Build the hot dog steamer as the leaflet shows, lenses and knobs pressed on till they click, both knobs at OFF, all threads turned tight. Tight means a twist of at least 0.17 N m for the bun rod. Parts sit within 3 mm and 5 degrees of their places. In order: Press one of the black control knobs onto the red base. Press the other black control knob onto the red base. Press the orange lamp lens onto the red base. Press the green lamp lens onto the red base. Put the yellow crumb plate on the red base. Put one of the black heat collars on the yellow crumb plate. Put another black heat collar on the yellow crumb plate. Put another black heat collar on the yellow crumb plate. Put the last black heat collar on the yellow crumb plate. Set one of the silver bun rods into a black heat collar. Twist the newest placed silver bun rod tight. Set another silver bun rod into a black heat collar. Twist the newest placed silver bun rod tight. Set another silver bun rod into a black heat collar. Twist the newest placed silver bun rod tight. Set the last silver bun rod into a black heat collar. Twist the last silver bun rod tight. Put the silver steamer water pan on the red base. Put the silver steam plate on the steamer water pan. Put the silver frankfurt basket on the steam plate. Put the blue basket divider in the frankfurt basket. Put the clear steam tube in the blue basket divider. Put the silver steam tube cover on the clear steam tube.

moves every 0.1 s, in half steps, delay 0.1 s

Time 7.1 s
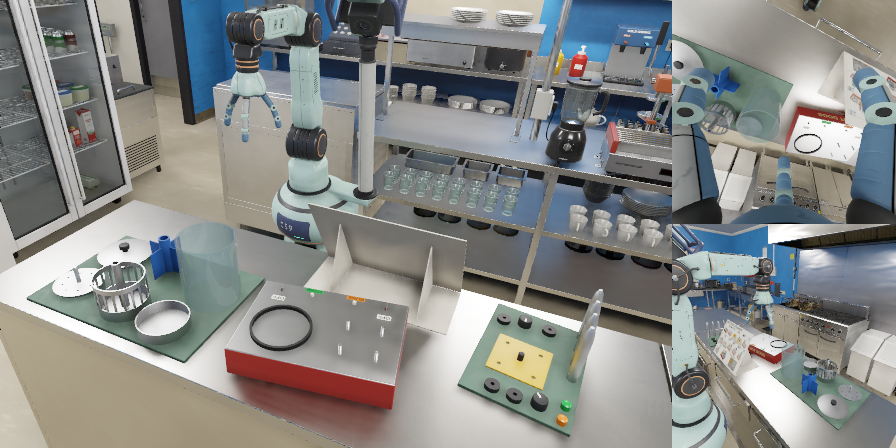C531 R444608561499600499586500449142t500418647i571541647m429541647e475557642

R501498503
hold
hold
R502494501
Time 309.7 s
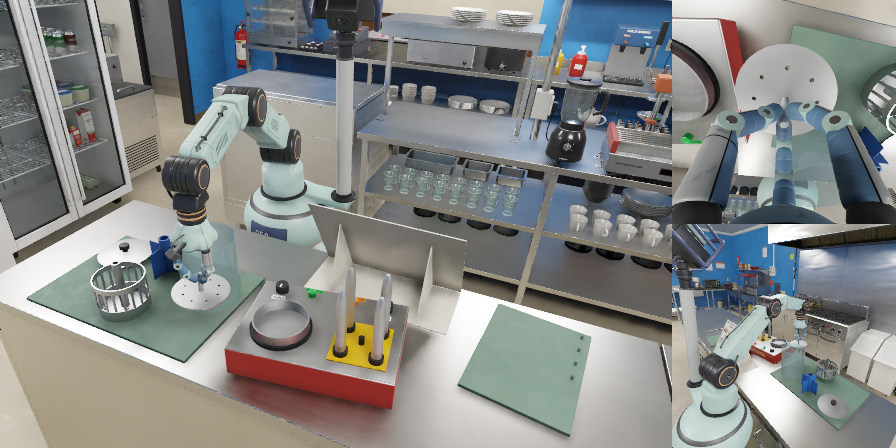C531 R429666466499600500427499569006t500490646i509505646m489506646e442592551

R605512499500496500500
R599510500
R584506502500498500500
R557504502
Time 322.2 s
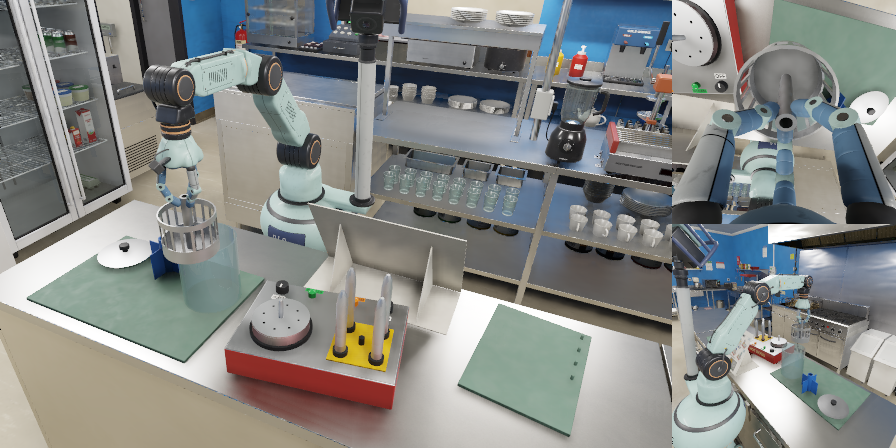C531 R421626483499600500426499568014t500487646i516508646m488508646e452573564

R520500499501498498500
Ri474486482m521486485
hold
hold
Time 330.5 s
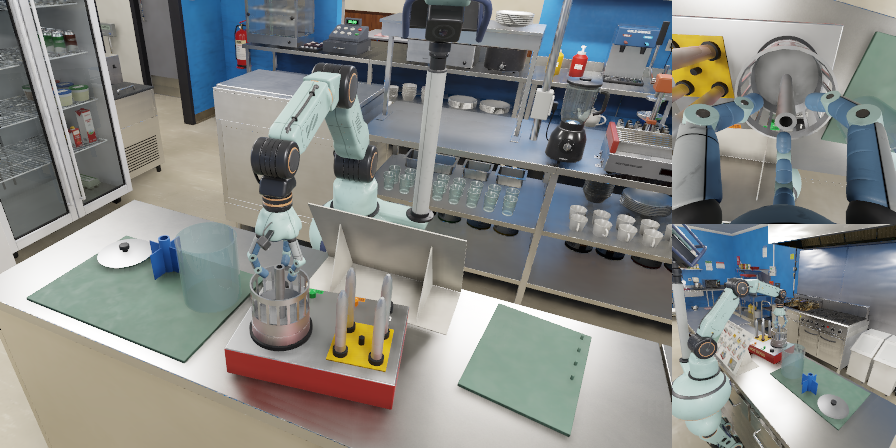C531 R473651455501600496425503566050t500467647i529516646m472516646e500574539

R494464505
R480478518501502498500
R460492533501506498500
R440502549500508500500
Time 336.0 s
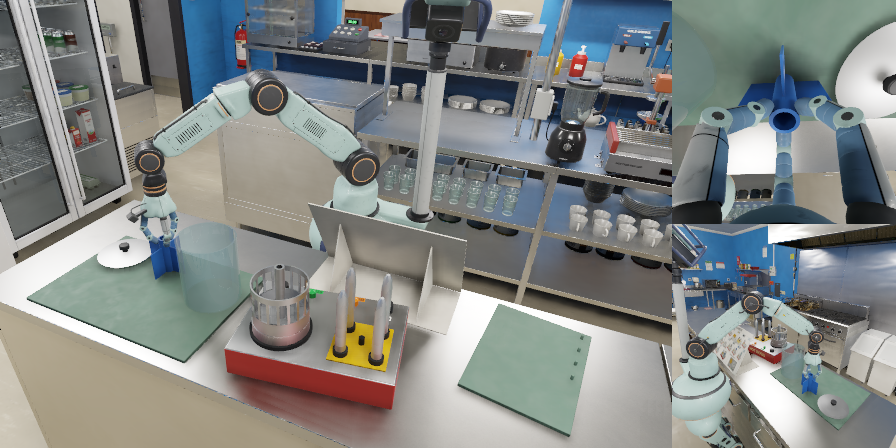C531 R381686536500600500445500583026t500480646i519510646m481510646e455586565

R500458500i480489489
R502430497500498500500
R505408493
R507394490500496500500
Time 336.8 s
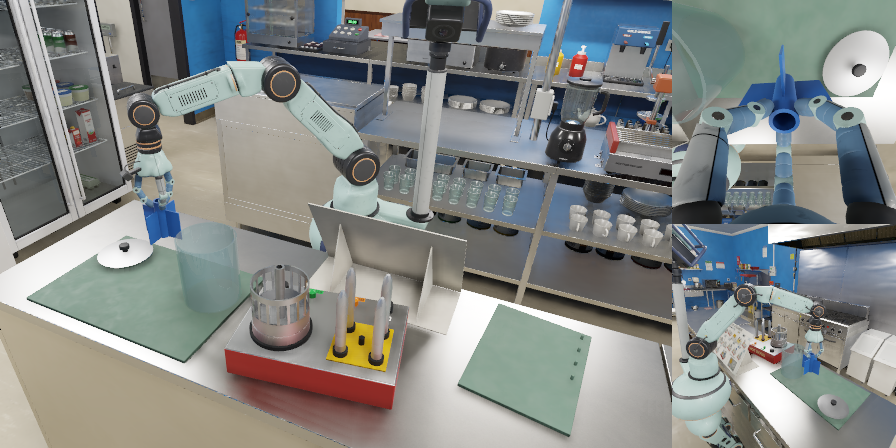C531 R384651533500600500441500581026t500480646i518510646m481510646e463577567

R537408467500494500500
R551422457
R564440449501496498500
R574458442501496498500
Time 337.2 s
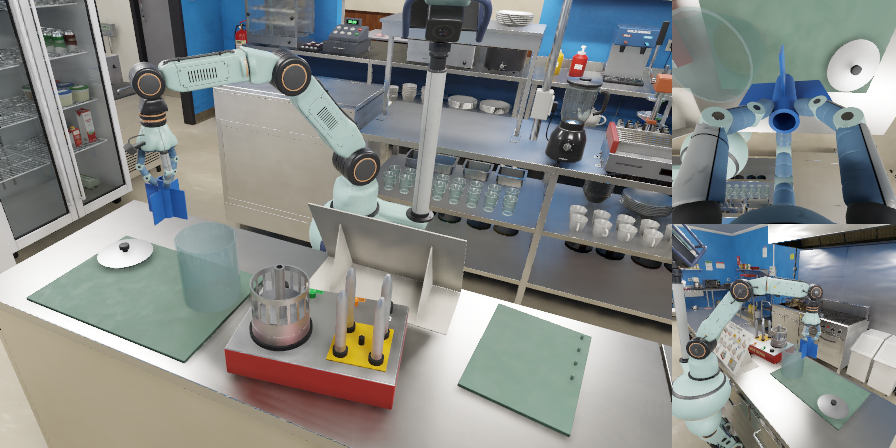C531 R393633525500600500438500579026t500480646i518510646m481510646e469573566

R583470436500496500500
R586478435
R587480433498496499500
R587482433
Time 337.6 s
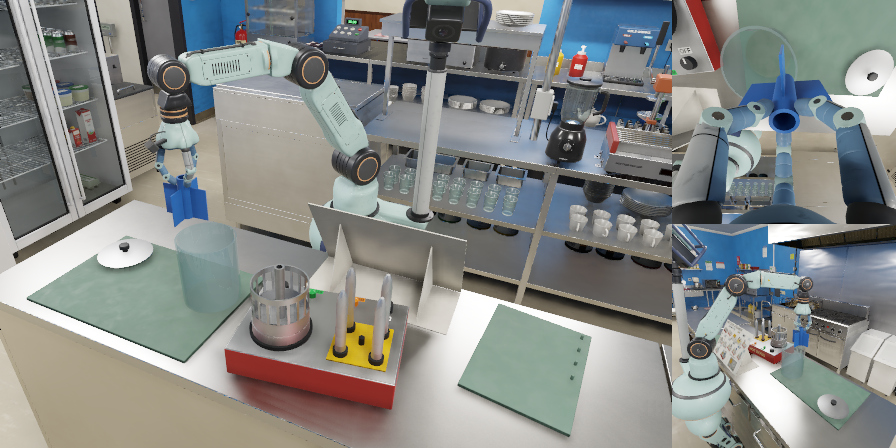C531 R411627511499600501436499577026t500480646i518510646m481510646e480567563

R587484433499498497500
R586484435501498498500
R588484432500496500500
R587484433498496499500
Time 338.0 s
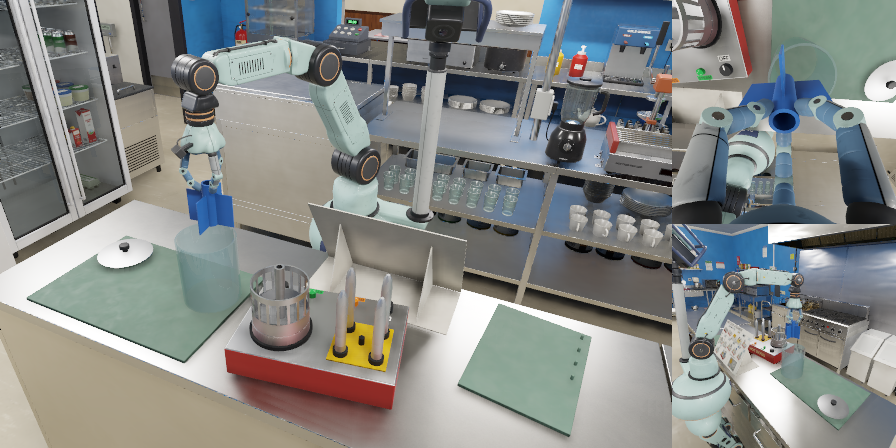C531 R430623496500600501434499575026t500480646i518510646m481510646e488565560

R587486433
R587488433498498499500
R588490432500496500500
R587492433500496500500
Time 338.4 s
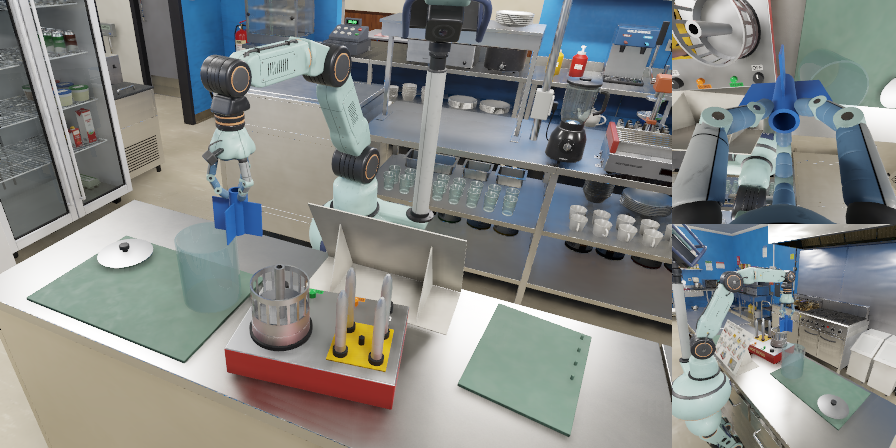C531 R449620482499600500433499574026t500480646i518510646m481511646e495565556

R587494433499496497500
R583498436499496497500
R575502440498496499500
R557504456
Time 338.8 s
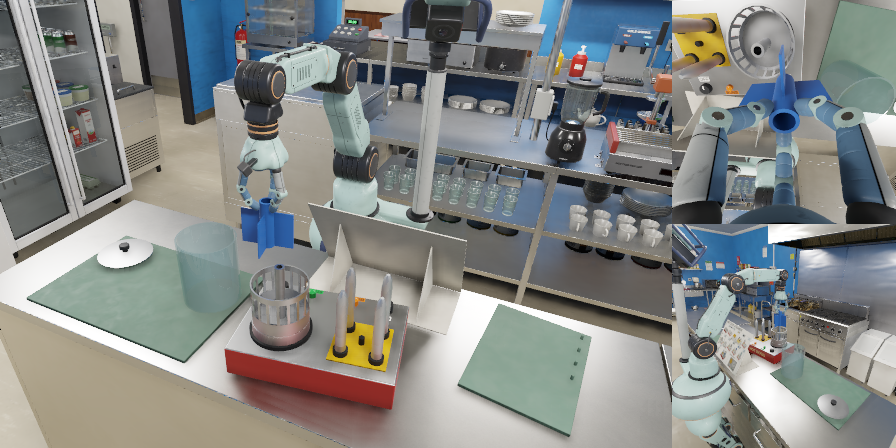C531 R467619468500600501430499572026t500480646i518510646m481511646e499568548

R539504471
R518502488
hold
hold
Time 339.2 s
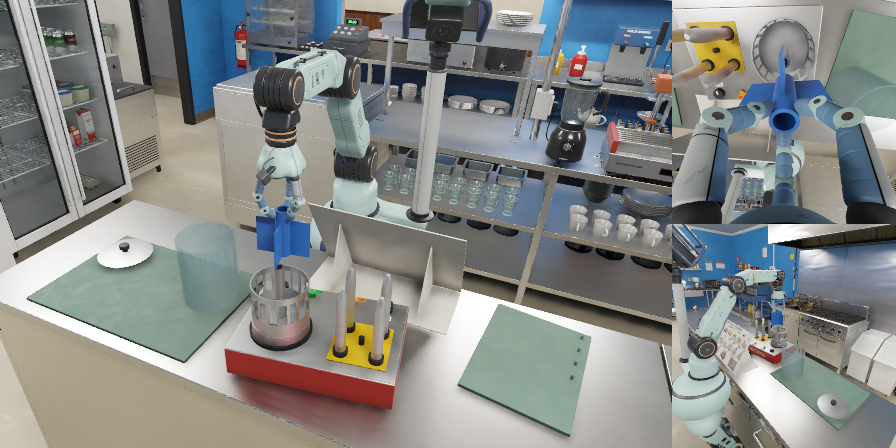C531 R475620462500600500430500571026t500480646i518510646m481511646e502570544

R498500499
hold
hold
R497502491
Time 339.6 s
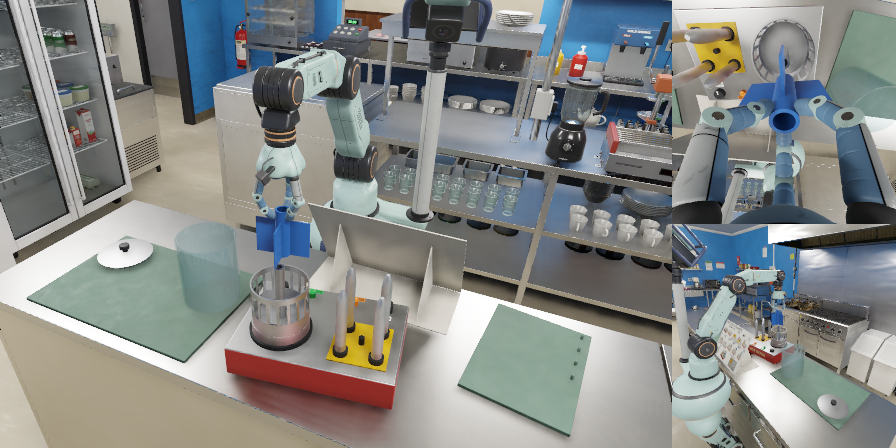C531 R475620462500600500430500571026t500480646i518510646m481511646e502570544

R494504477501502498500
R493508468501506498500
R493510471498506499500
R495512479498504499500
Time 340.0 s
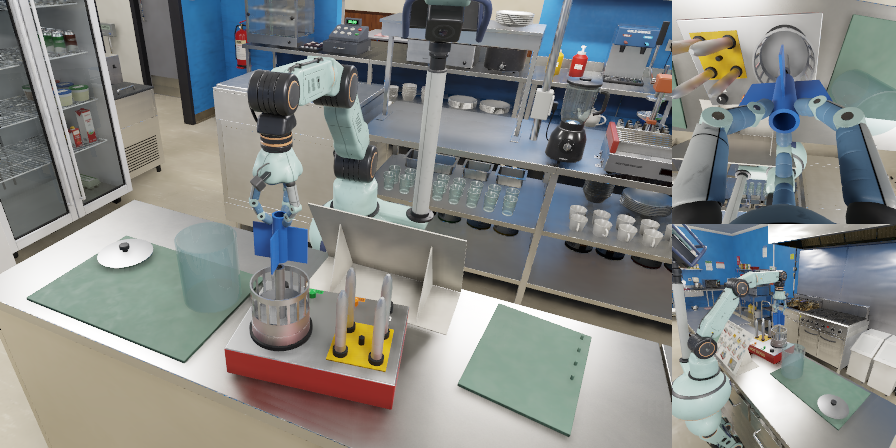C531 R473621457501600500432500573026t500480646i518510646m482511646e500574539

R496516488i480490490m520488489
R499518494
R501514498
R500508500
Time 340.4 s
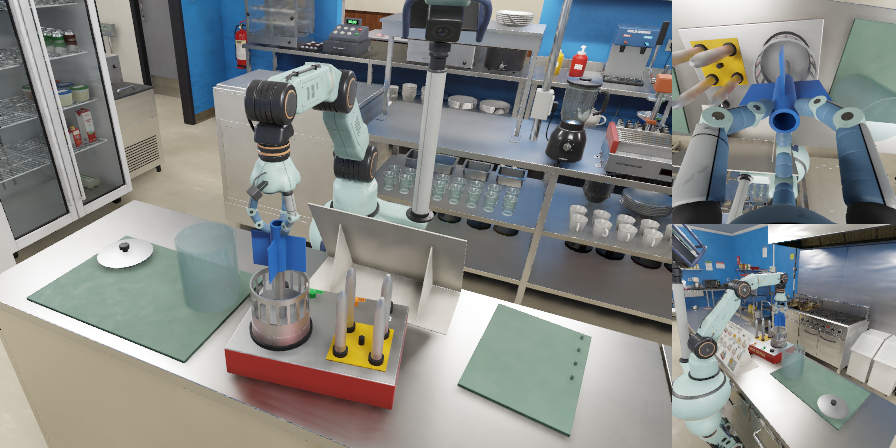C531 R473625455501600500433501574026t500480646i518510646m482510646e499576536

hold
hold
hold
R500518500
R500536500
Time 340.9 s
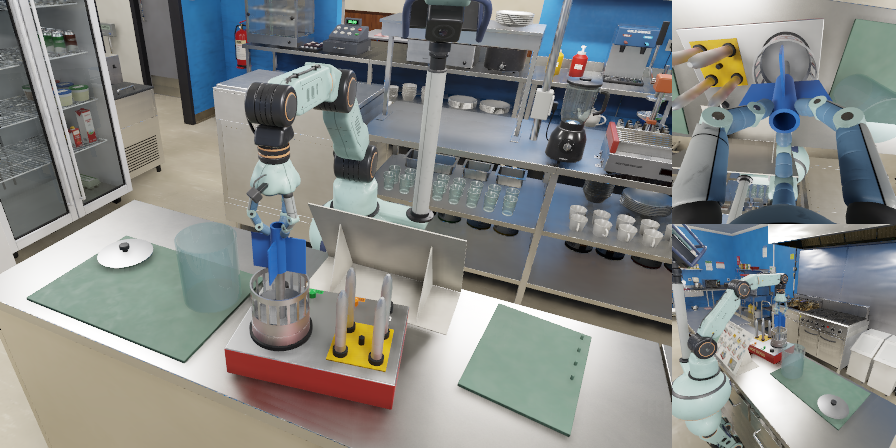C531 R473625455501600500433501574026t500480646i518511646m482510646e499576537

R500548500
R500554500
R500556500
R500558500
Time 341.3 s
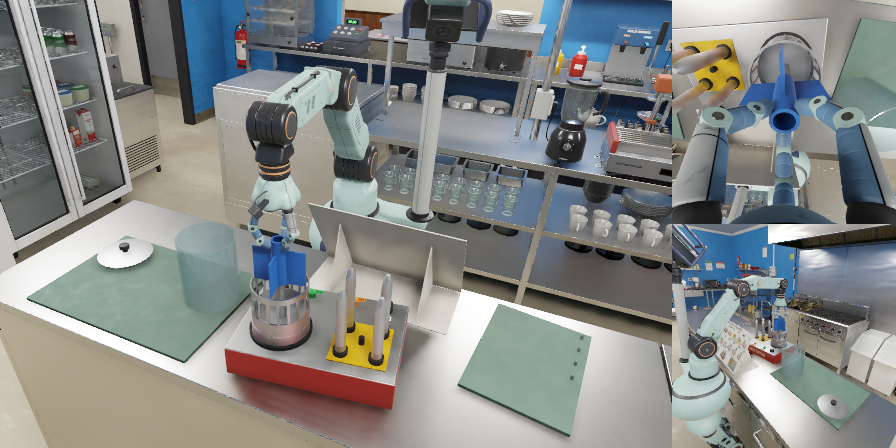C531 R473635455501600500433501574026t500480646i518511646m482510646e500575538

R500558500
R500558500
R499558502
R499554502
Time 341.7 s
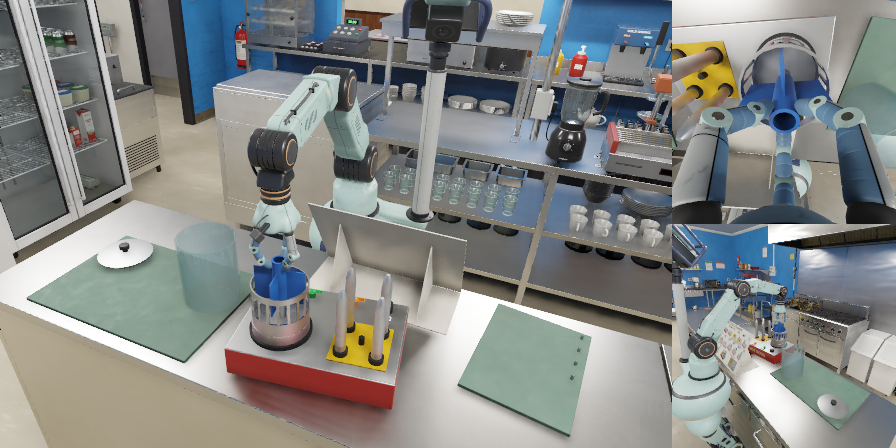C531 R473648455501600500433501574026t500480646i518511646m482510646e499575537

R500542500
R500530500
R500514500
hold
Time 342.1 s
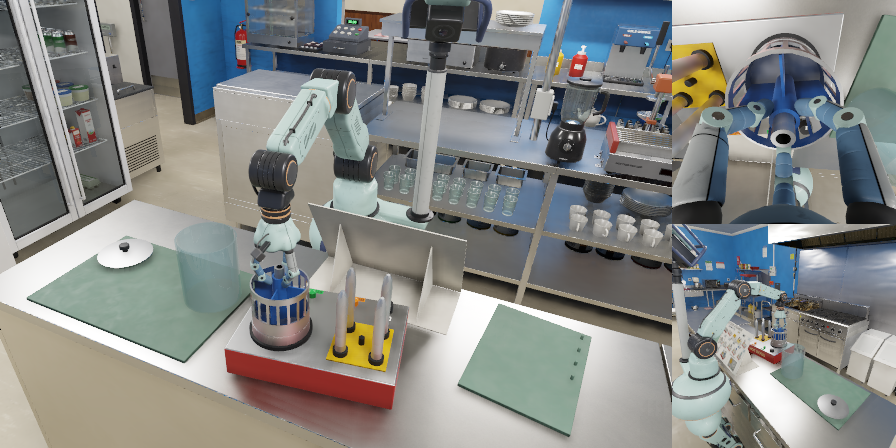C531 R473658455501600500433501574026t500480646i518511646m482510646e499576536

hold
Rt500508496i490495495m510494495
Rt500501500i499500500m501500500
Rt500498500i502501500m498501500
R500498500t500496500i503502500m497502500
R500488500t500490500i508505500m492505500
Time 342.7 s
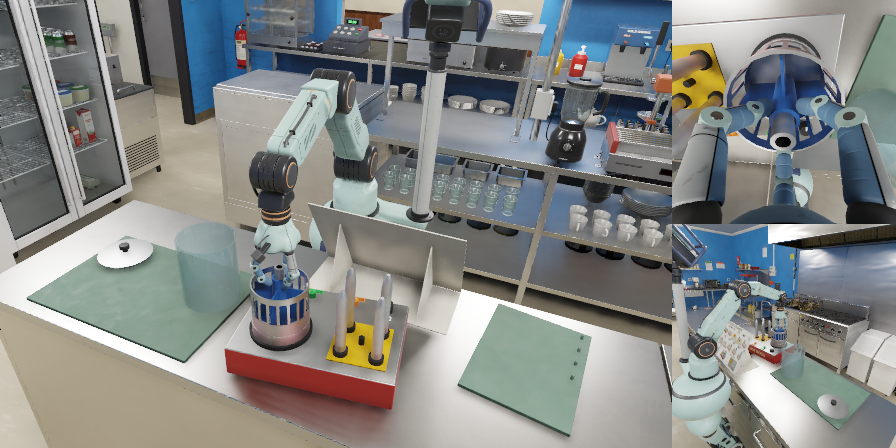C531 R473658455501600500433501574030t500478647i520512647m480512647e499576536

R500474500t500490500i508505500m492505500
R500458500t500494500i505503500m495503500
R500446500
R500454500
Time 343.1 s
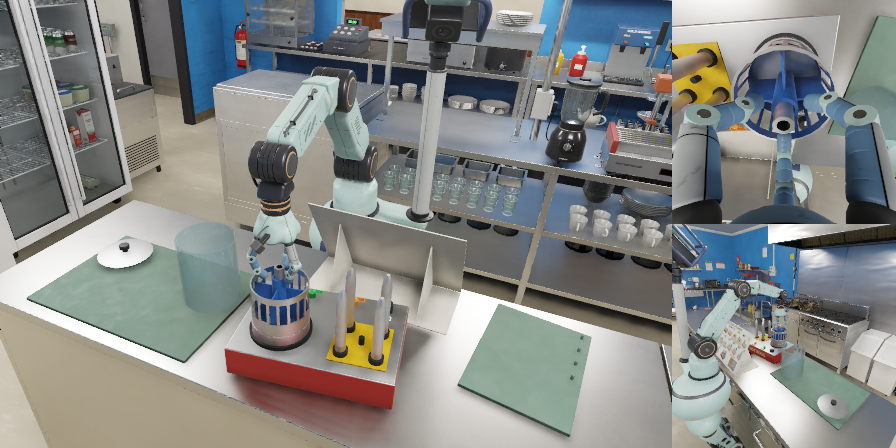C531 R473651455501600500433501574048t500468647i528516647m472516647e499576537

R500468500
R500484500
hold
hold
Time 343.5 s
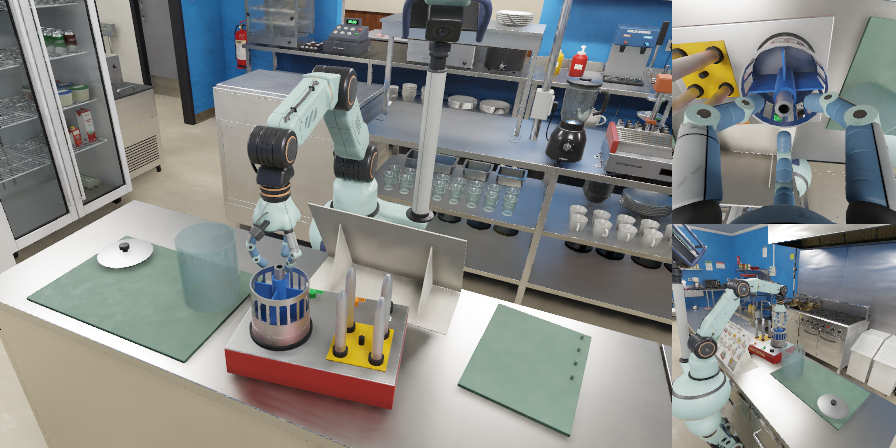C531 R473645455501600500433501574048t500468647i528516647m472516647e500575538

hold
R496492502t500488500i510506500m490506500
R490484508t500476500i521512500m479512500
R474482524500502500500t500467500i529517500m471516500
R457486541500504500500t500464499i532519499m468518499
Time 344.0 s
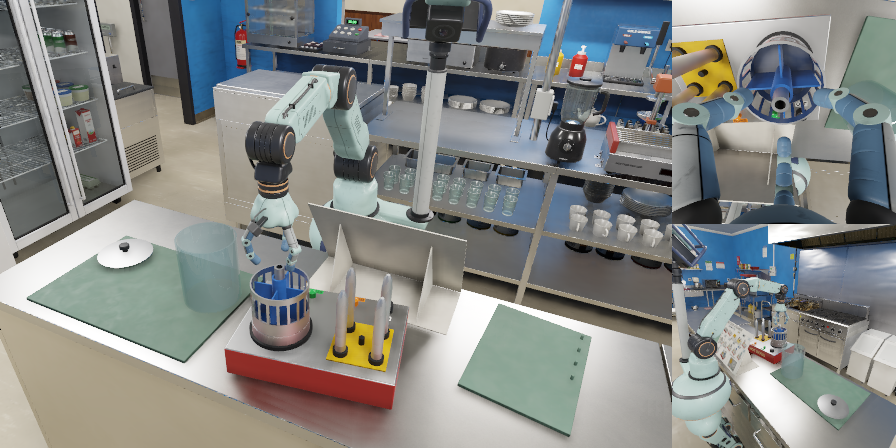C531 R471643456501600500433501574081t500450647i541524647m459524647e499574538

R443492555500506500500t500474500i525514499m475514499
R432498567
R427508571502504501500t500494499
R427516571502504501500t500498499
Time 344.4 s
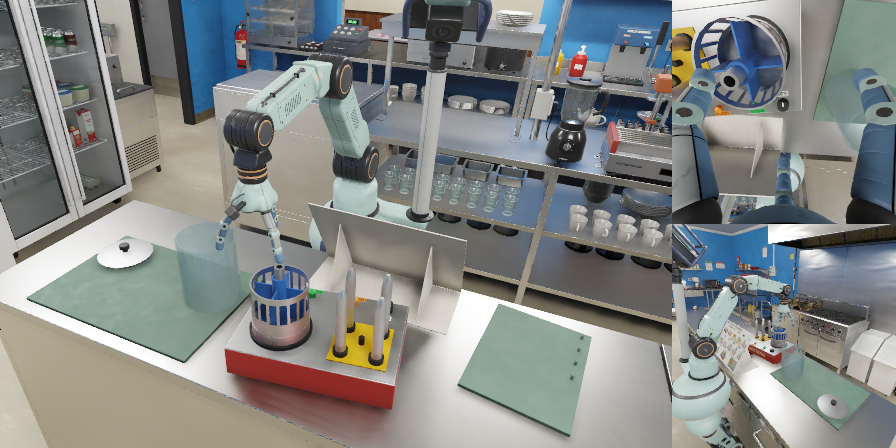C531 R458642469501600499435501576142t500419647i571541647m429541647e496570546

R430524571t500500499
R430526571501502503500t500501500
R434528569
R433530570
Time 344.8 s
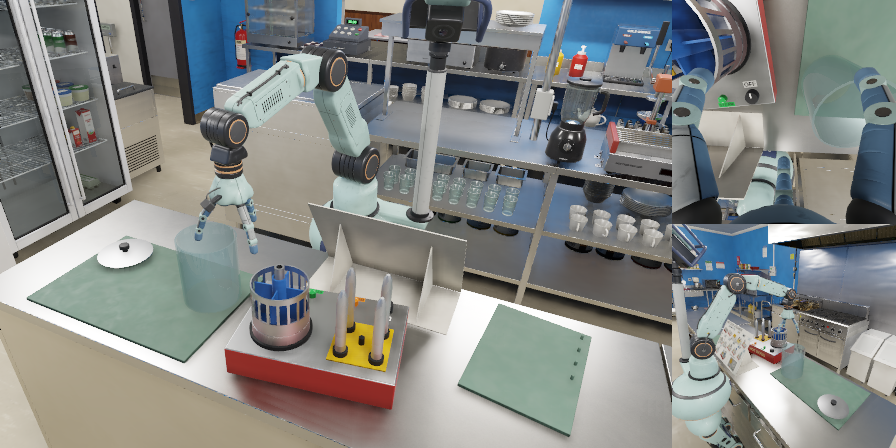C531 R443647484501600500437501578142t500418646i571541647m429541647e492567553

R432530567
R432530567502502501500
R439528565
R443526558
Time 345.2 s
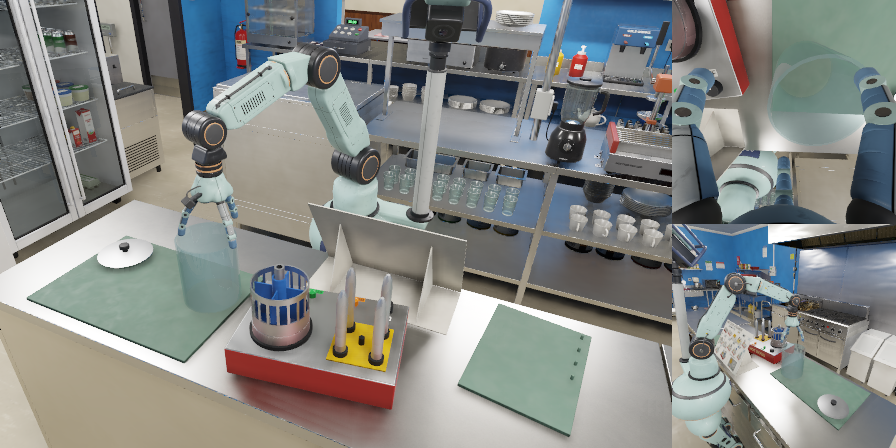C531 R428653499500600500437500578142t500418646i571541647m429541647e488566558

R458518544
R471512528
R487506513
hold
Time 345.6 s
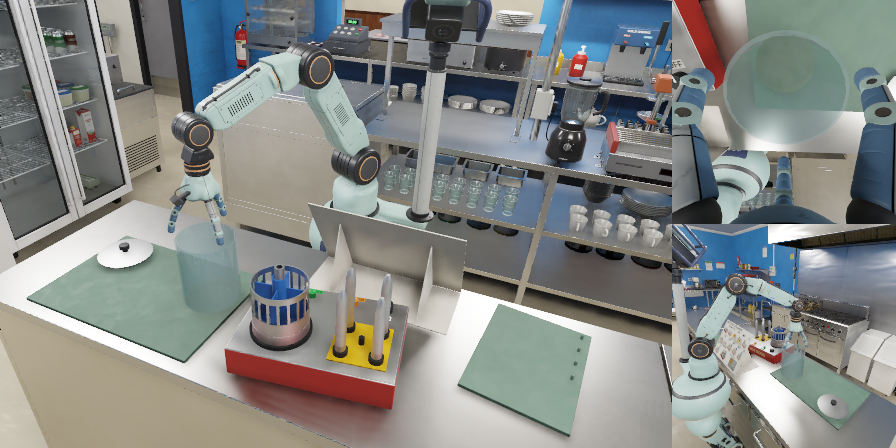C531 R420657507500600500438500578142t500418646i571541647m429541647e484567561

hold
hold
hold
Rt500498499i501501499m499501499
Rt500491496i507505496m492505496
